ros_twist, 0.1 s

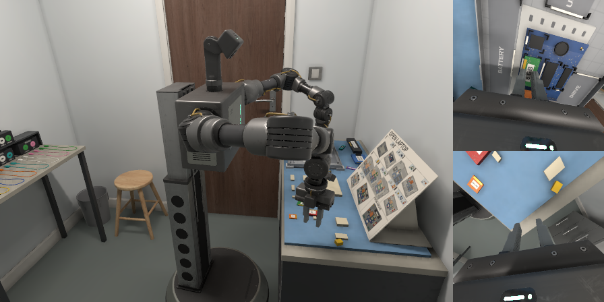R 453 -259 904, 0 0 -100, 93 -36 0, 31. L 488 465 854, 0 0 -100, -99 -10 0, 13. Base. Camera 415 -1077 1509, -27 88 -40, 96 27 -4

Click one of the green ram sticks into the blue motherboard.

right_twist: {linear: {x: 0.000, y: 0.000, z: 0.000}, angular: {x: 0.00, y: 0.00, z: 0.00}}
right_gripper: {position: 0.031}
left_twist: {linear: {x: 0.001, y: -0.001, z: -0.020}, angular: {x: 0.00, y: 0.00, z: 0.00}}
left_gripper: {position: 0.013}
cmd_vel: {linear: {x: 0.000, y: 0.000}, angular: {z: 0.00}}
